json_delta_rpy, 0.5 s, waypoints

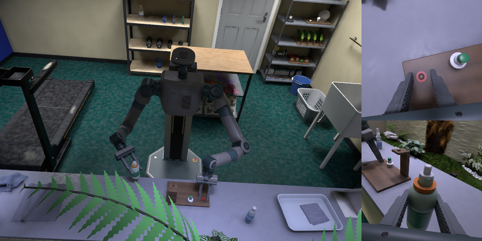R 560 -255 129, 69 62 -38, 67 -74 0, 53. L 662 190 34, 35 -3 -93, -8 -100 0, 38. Base. Camera 1502 -27 1388, -76 2 -65, -3 100 7

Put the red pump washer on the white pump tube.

{"right": {"position": {"x": 0.1, "y": -0.5, "z": 0.1}, "grip": 0.33}, "left": {"position": {"x": 0.1, "y": 0.3, "z": 0.2}, "rotation": {"roll": 0.0, "pitch": -0.3, "yaw": -0.3}, "grip": 0.00}}
